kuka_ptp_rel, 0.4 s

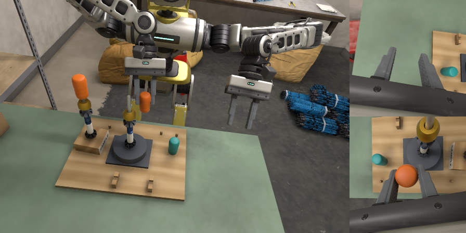R joints 140 20 -114 118 -81 61 83, 414 -24 178, 51 9 -85, 18 -98 0, 32. L joints 138 64 -120 122 83 -65 -127, 474 244 192, 64 -8 -77, -12 -99 0, 40. Torso joints 299. Base. Camera 906 39 607, -72 5 -70, -5 99 12

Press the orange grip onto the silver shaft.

R: PTP_REL {A1 2.61, A2 2.45, A3 5.58, A4 -13.50, A5 9.83, A6 9.78, A7 -15.92}
R: GRIP(22.3)
